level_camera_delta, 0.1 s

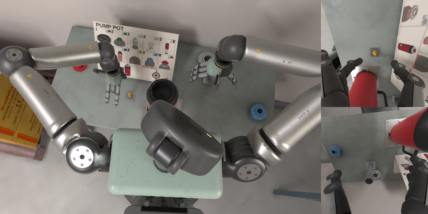R 217 882 395, -1 100 0, -98 -1 18, 126, tips 0 -88 138, 23 86 139, 0 86 139, -23 86 139. L -201 1068 452, 1 100 0, 26 -1 96, 68, tips 0 50 145, 23 -103 129, 0 -36 147, -23 -103 129. Base. Camera 1225, 0 95 30, 100 0 0

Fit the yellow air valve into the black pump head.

R555504510500501499500t500500500m500501500r500500500 L521543498500500500481t500491500i500500500m500512500r500500500 B500500500
